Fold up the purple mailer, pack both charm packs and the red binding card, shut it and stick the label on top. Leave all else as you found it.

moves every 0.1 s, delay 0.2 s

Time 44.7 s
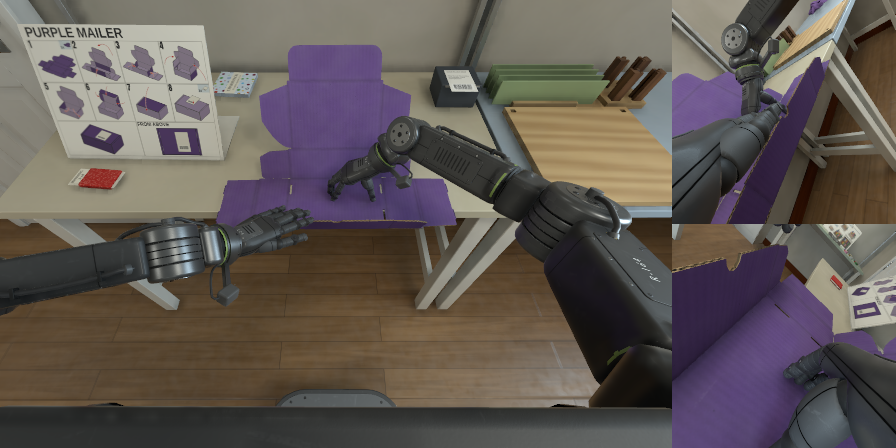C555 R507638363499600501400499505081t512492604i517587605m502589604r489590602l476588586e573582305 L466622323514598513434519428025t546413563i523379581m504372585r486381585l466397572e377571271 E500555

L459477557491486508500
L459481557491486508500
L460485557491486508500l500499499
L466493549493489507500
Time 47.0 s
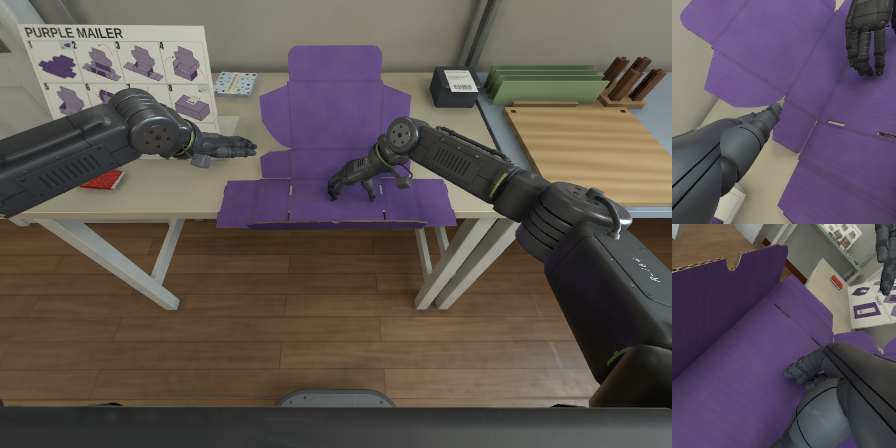C555 R507638363499600501400499505081t512492604i517587605m502589604r489590602l476588586e573582305 L441613358497600495456494410027t550415564i522380582m504372586r485379584l466396570e383564283 E500555

Lt476588529i496508506m499515504r503508504l506499499
Lt444580512m500509501r503505502l506499499
Lt452554497l504499499
Lt471528490m500502499r501503501
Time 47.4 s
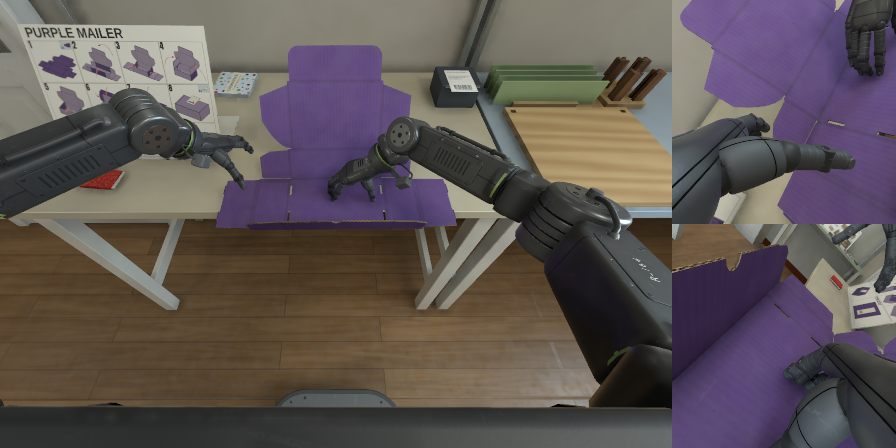C555 R507638363499600501400499505081t512492604i517587605m502589604r489590602l476588586e573582305 L441613358497600495456494410081t544503600i518390589m503387591r489386587l472395570e383564283 E500555

Lt489512492
Lm500502500
L501502503t498495504i500504503m500505504r500505504l501502503
L503509511499501500500t499489508i500509507m500510508r500510508l502507508
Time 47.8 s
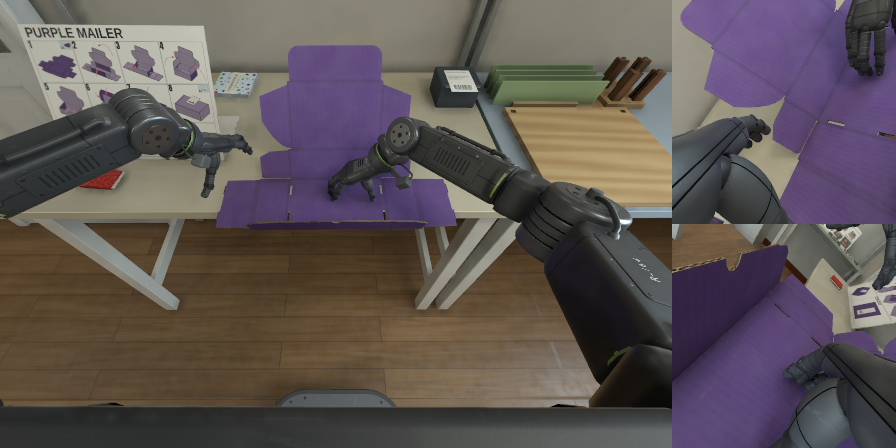C555 R507638363499600501400499505081t512492604i517587605m502589604r489590602l476588586e573582305 L441613358497600495456494410081t514531590i518390590m503389591r490389588l474395570e383564283 E500555

L504514516498501501500t499489508i500512509m500512509r500513509l502509509
L504512514t499492505i500511508m500512508r500513509l502510509e510502512
Li500512508m500512508r500513507l501510508
Lt500497502i500512507m500512506r500512505l501510508
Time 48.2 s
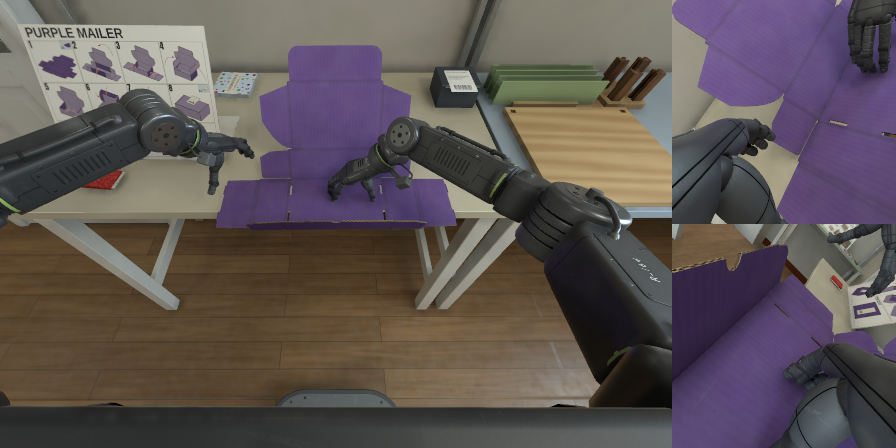C555 R507638363499600501400499505081t512492604i517587605m502589604r489590602l476588586e573582305 L442617362496600493455492411081t513521598i517401598m503401600r490401597l476404579e386565287 E500555

L498506504t500496502i500513505m500512503r500512503l500510507
L493526521496498502500t500494503i500514503m500513501r500510501l500509505
L490541540494496503500t500492504i500510501m500512500r500512500l500508504
L494537560494497503500t500491504i500511500m500512500r500511500l500508504
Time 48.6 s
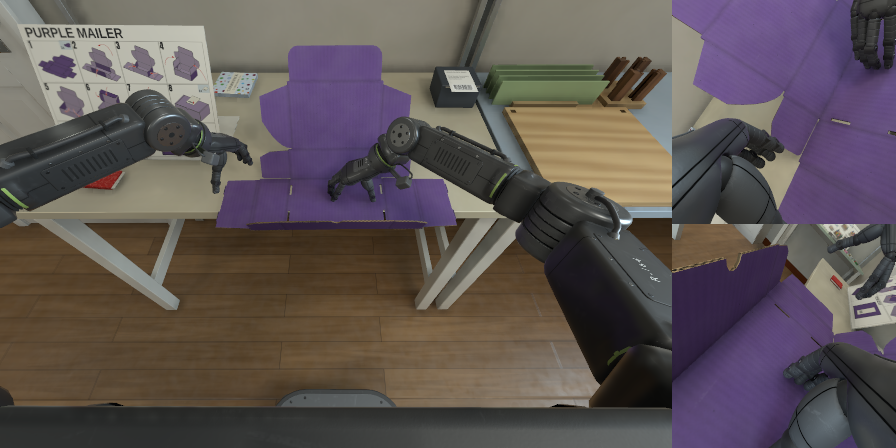C555 R507638363499600501400499505081t512492604i517587605m502589604r489590602l476588586e573582305 L441619365496600492456491411081t513515601i517417605m503416605r490416602l476415588e387566289 E500555

L503521564t500488503i500509500m500505500r500505500l500502501
L517509547t500489501i500503500m500505500r500505500l501505502
L527504524t500490500i500503500m500504500l501505501
L529502504t500490500
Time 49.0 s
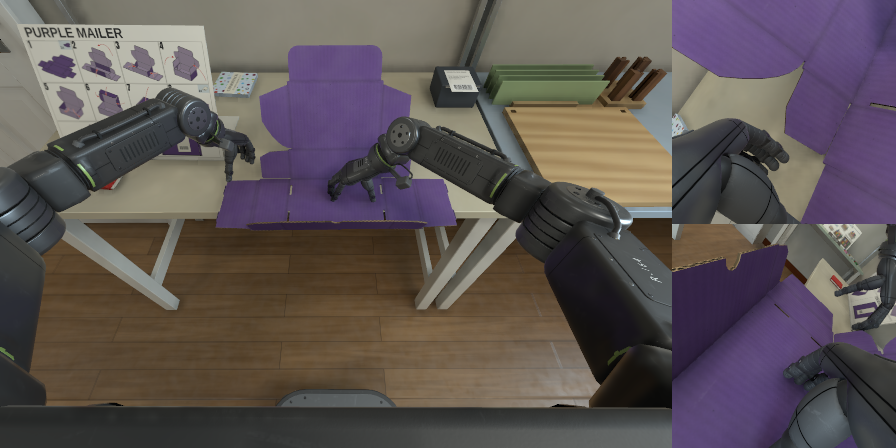C555 R507638363499600501400499505081t513492604i517587605m503589604r489590602l476588586e573582304 L441630384494599485458484411063t513503605i517428606m503426605r490425602l476422590e405571302 E500555

L524499493t500496501i500504500e504498503
L514494482501499500500t499500500i500499500e488494495
L508489473501498500500t500497500i501500500
L506487465500495500500t500488499i500505499m500503499
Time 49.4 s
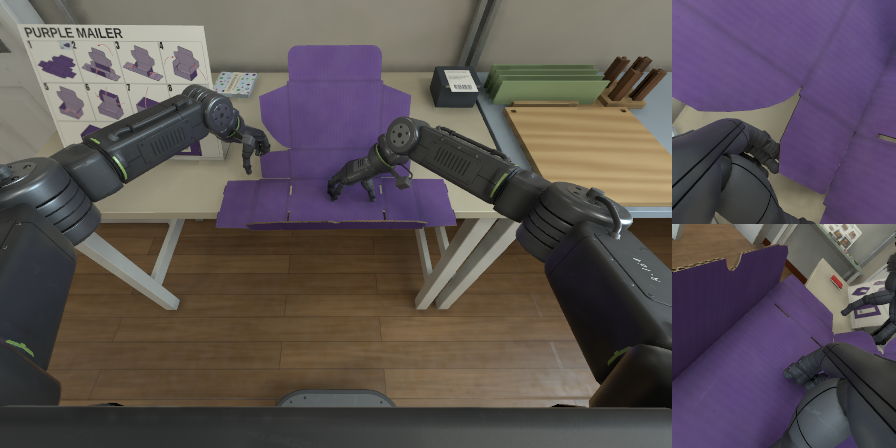C555 R507638363499600501400499505081t513492604i517587605m502589604r489590602l476588586e573582305 L449629383493599487458485410054t513496605i517430606m503429605r490428602l477427592e407570303 E500555

L510488462501493499500t502475497i500513499m500507499r500506500l500506500
L517492463504490498500t500502500i500499500m500499500r500503500l500504500
L524496468506488497500t500507500r500499500l500499500
L530499475508486497500i501493500r500497500
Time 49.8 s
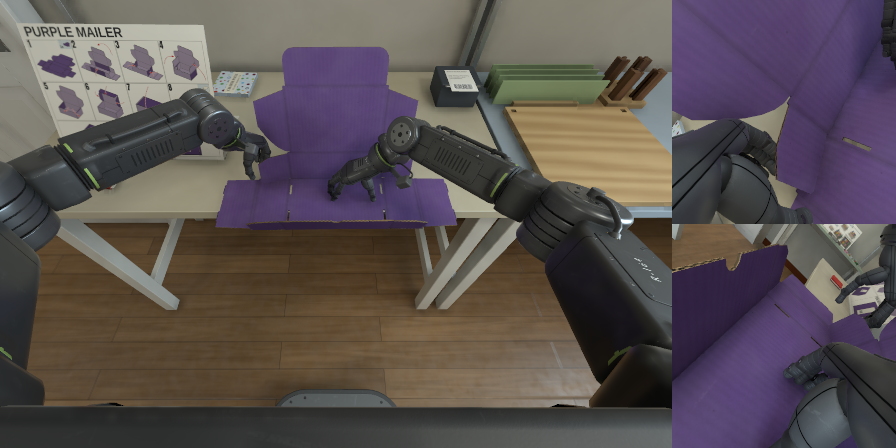C555 R507637363499600501400499505081t513492604i517587605m502589604r489590602l476588586e573582305 L453625371495599489466488407033t513480604i517435605m503434604r490432602l477431592e398568298 E500555

L534501482509486497500i501496500
L536503490510486498500i501497500
L536505497510487498500
L535507503510488499500e526514513
